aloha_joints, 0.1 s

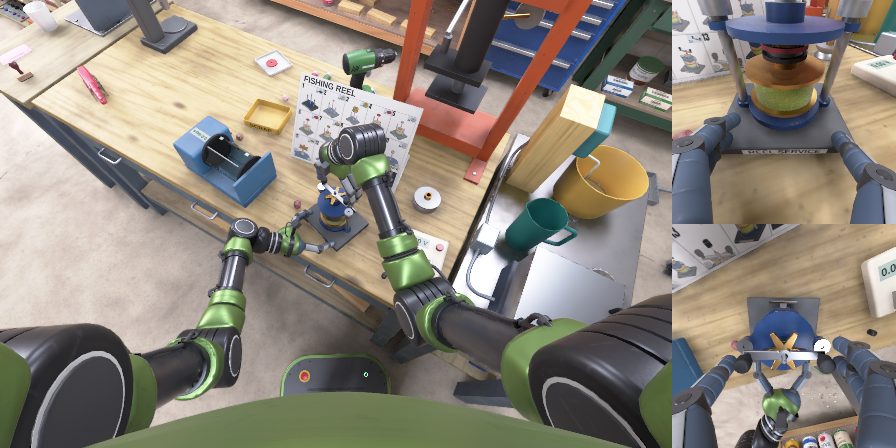R joints -19 17 96 17 -77 155, 577 -14 1085, -1 -1 -100, -69 -72 1, 105, tips 0 -61 146, 12 60 147, -12 61 147. L joints 3 5 66 66 -89 -6, 531 41 934, 57 -69 -45, -79 -60 -7, 104, tips 0 62 146, 12 -55 148, -12 -64 147. Torso joints 816. Base. Camera 94 -2 1802, 46 -1 -89, -2 -100 0
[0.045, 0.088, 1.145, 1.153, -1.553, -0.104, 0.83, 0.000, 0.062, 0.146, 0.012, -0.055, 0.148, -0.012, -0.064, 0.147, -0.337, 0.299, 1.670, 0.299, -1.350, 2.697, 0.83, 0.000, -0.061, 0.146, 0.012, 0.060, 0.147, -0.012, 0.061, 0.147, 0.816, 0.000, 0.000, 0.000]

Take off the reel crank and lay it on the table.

[0.039, 0.088, 1.130, 1.130, -1.533, -0.108, 0.82, 0.000, 0.060, 0.147, 0.012, -0.061, 0.147, -0.012, -0.060, 0.148, -0.336, 0.303, 1.667, 0.300, -1.352, 2.697, 0.62, 0.000, -0.045, 0.147, 0.012, 0.049, 0.149, -0.012, 0.049, 0.148, 0.815, 0.000, 0.000, 0.000]
